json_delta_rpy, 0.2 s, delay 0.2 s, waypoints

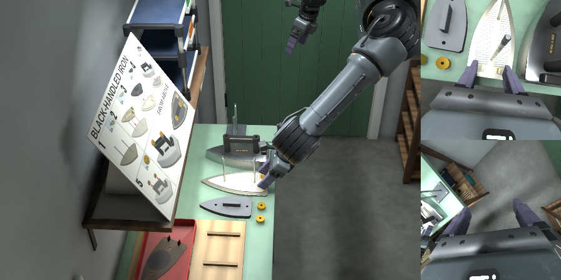R 245 -370 1021, 27 0 -96, -47 -87 -13, 94. L 354 134 833, 54 -2 -84, -2 -100 1, 56. Base. Camera 325 1468 2178, 11 -74 -66, -99 -9 -6

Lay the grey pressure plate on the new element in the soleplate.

{"right": {"position": {"x": -0.1, "y": 0.1, "z": 1.0}}, "left": {"position": {"x": -13.6, "y": 38.9, "z": 30.0}, "rotation": {"roll": 0.2, "pitch": 0.1, "yaw": -0.4}, "grip": 0.37}, "base": {"forward": 0.0, "left": 0.3, "turn_left": 0.0}}
